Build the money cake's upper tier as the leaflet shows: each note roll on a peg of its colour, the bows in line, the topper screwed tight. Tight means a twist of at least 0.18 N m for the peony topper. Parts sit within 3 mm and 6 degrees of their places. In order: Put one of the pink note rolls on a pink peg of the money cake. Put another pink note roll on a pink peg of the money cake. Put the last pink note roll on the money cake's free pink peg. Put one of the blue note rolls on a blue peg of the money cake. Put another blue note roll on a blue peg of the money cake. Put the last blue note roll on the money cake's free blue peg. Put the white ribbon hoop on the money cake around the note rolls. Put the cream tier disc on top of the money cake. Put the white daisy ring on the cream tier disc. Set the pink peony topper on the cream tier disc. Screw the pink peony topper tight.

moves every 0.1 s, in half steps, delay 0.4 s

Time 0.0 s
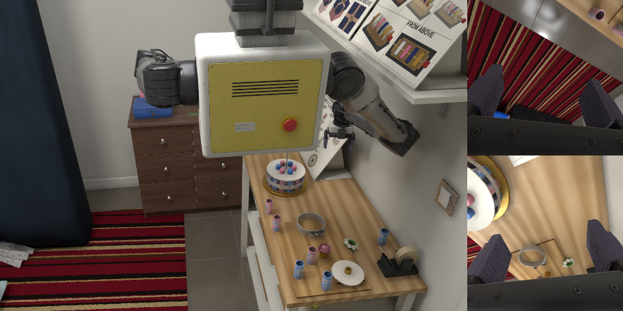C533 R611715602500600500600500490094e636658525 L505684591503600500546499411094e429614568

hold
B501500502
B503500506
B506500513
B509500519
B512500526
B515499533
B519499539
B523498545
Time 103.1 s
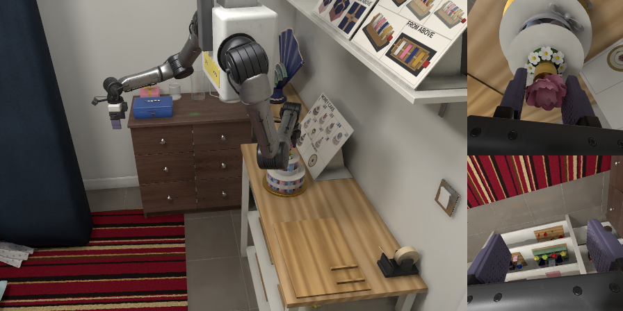C533 R365715651500600500493500600094e436658689 L560724613499600500572501570047e535683535

L500500500500454500500
L500500500502408499500
L503500498502384499500
L502500499500384500500
L500500500500384500500
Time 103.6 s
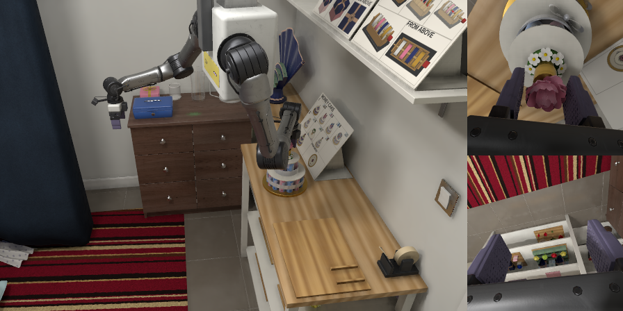C533 R364715651500600500493500600094e437658689 L560724613499600500570500571048e537683535

L500500500500384500500
L500500500500384500500
L500498500498384501500
L500498500498384501500
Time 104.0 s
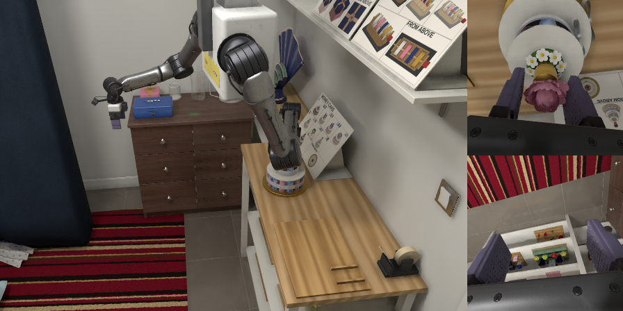C533 R365715651500600500493500600094e436658689 L560724613500600500498500600048e551678532

L500500500500384500500
L500500500501384502500
L500500500500384500500e543464510
L500498500500384500500
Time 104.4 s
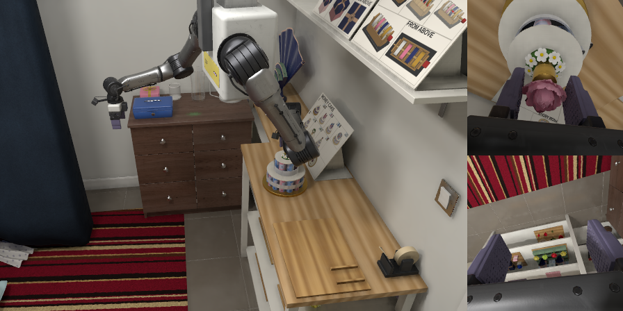C533 R365715651500600500493500600094e436658689 L560724613500600500425500566048e563670532

L498500501500384500500
L501500502500384500500
L503500501500386500500e532462518
L500498500498384501500
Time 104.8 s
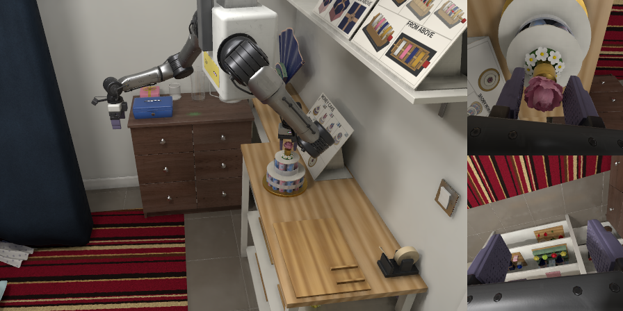C533 R365715651500600500493500600094e436658689 L560724613501600500401501490048e573663534

L499498498498384501500e524468516
L500498500500384500500e512482509
L500500500500384500500e500500500
L500500500500384500500e496504498
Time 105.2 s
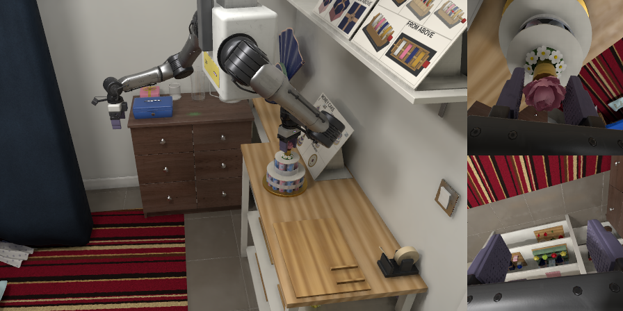C533 R365715651500600500493500600094e437658689 L560724613500600500440500420048e580654537

L500502500500384500500e503498501
L500502500500384500500e503498501
L500500500500384500500e499502498
L500498500500384500500e503496501
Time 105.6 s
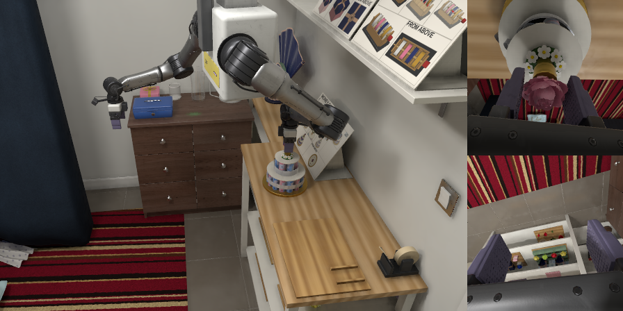C533 R364715651500600500493500600094e436658689 L560724613500600500507500400048e582652538

L500500500500390500480
L501500502500420500500
L501498502500454500500e507486508
L499500498
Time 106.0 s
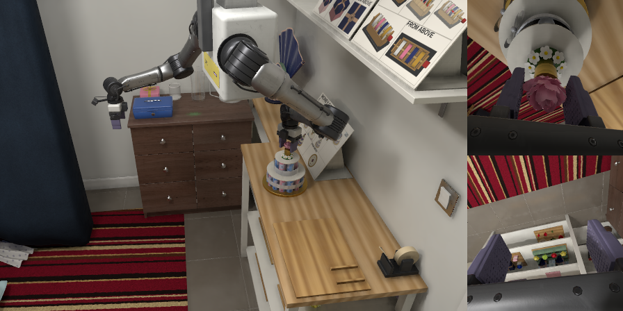C533 R364715651500600500493500600094e437658689 L560724613500600500584500446048e582652538

L499500498500494500500
hold
hold
hold
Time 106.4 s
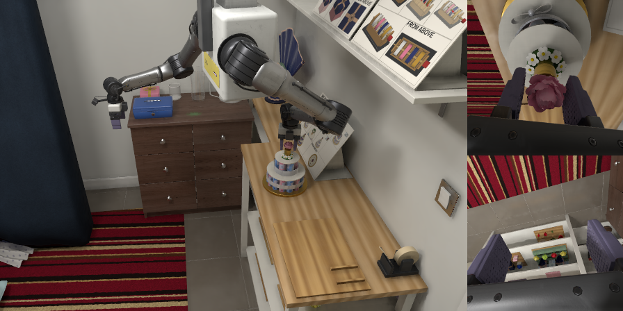C533 R365715651500600500493500600094e436658689 L560724613501600500600500493038e584648540

hold
L497502499500546500500
L497502499501592502500
L497502499501616502500e472542477
L497502499501618502500
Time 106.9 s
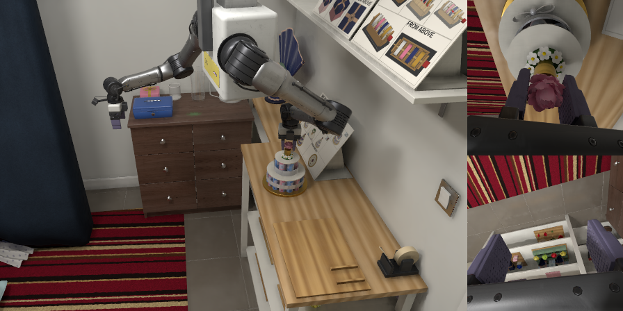C533 R365715651500600500493500600094e436658689 L560724613501600500600499494036e584648540

L497502499501618502500e464546479
L497502499501618502500
L497500499501618502500e459544482
L497502499501618502500
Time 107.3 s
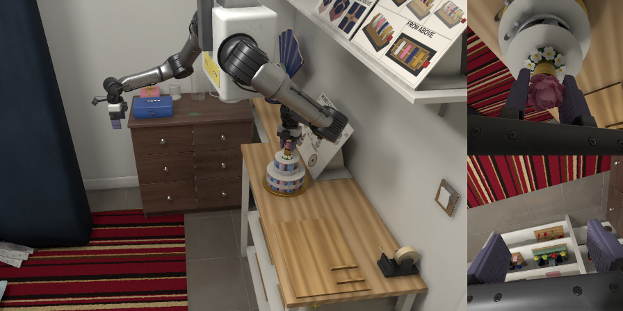C533 R365715651500600500493500600094e436658689 L560724613501600500578500438036e581653538

L497502499500618500500
L498502501500618500500e452544489
L498502501500618500500
L498500501500618500500
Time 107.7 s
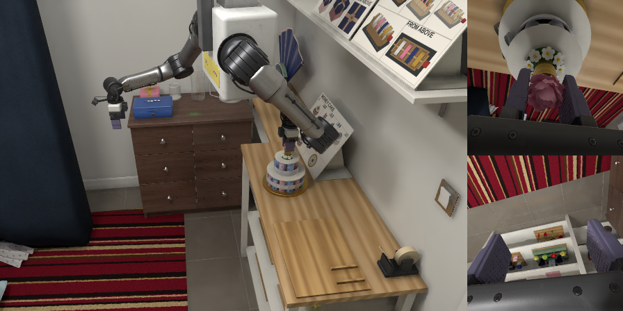C533 R365715651500600500493500600094e436658689 L560724613500600500497500400036e572664533

L498502501500618500500e441538495
L498502501502618499500
L498502501502618499500
L498502501500618500500e433532505
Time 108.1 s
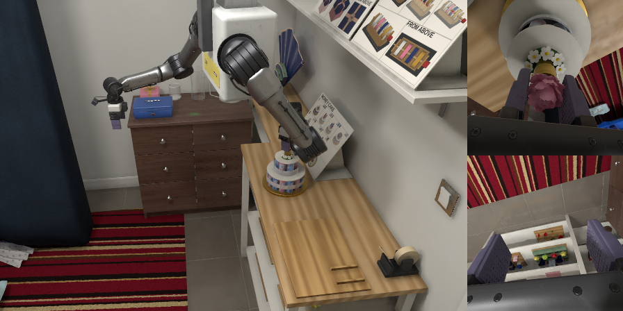C533 R365715651500600500493500600094e436658689 L560724613500600499432500427036e565670532

L498500501500618500500
L498500501500618500500
L498500501500618500500
L500502500500618500500
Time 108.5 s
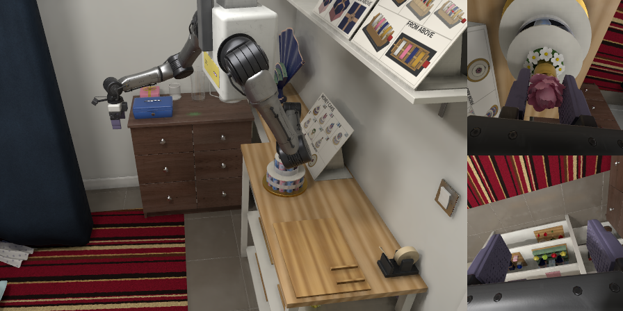C533 R365715651500600500493500600094e436658689 L560724613500600500401500511036e550679532

L500502500500618500500e464510510
L500502500500618500500e489502502
L500502500500618500500e499500498
L500502500500618500500e497500499
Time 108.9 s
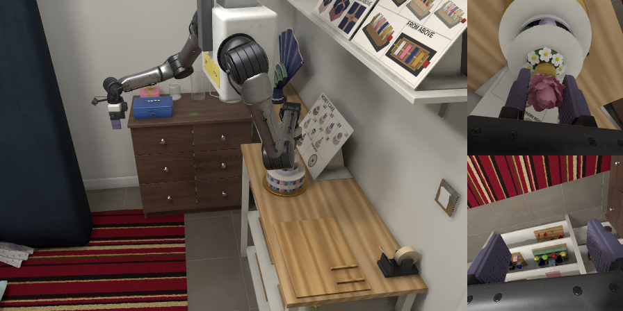C533 R365715651500600500493500600094e436658689 L560724613500600500440500580036e536683535

L500502500500616500500e497502499
L499502498500610500514e496502500
L499502498500580500512e494502501
L499502498500546500500e500500500
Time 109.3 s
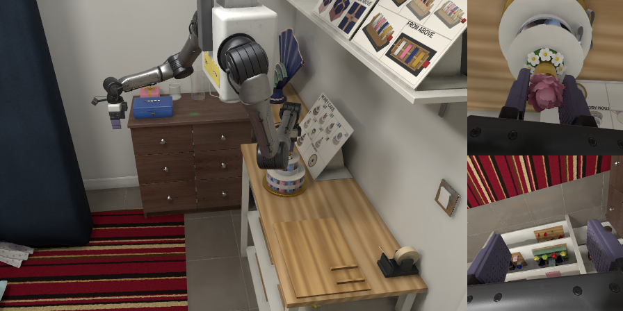C533 R365715651500600500493500600094e436658689 L560724613500600500519500598036e535683535

L500502500500518500500
L501500502500506500500
hold
hold
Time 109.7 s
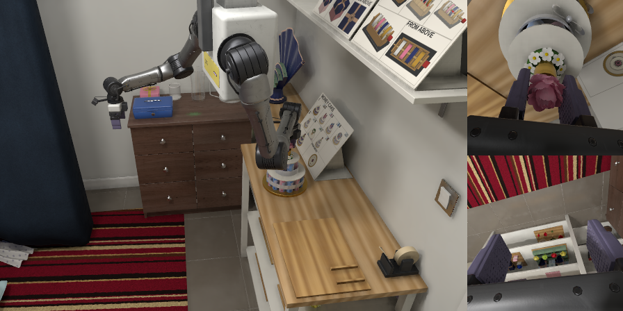C533 R364715651500600500493500600094e436658689 L560724613500600500570500572043e534684535

hold
hold
L500498500500454500500
L500498500500408500500
L503500498500384500500
